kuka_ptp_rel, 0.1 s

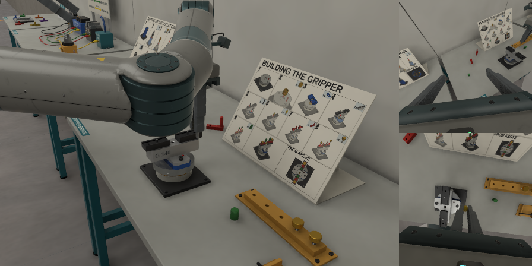R joints 83 40 -75 97 -95 101 56, 632 -231 981, 0 0 -100, 0 -100 0, 12. L joints 53 71 -7 144 -94 93 40, 481 331 1194, 71 -24 -66, -36 -93 -4, 128. Torso joints 702. Base. Camera 229 -941 1353, 45 78 -43, 87 -50 0

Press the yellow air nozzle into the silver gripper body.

R: PTP_REL {A1 -0.60, A2 -1.44, A3 -0.32, A4 0.96, A5 -0.52, A6 -0.31, A7 2.30}
R: GRIP(0.0)
L: PTP_REL {A1 0.07, A2 -0.03, A3 -0.05, A4 0.01, A5 0.00, A6 0.04, A7 0.03}
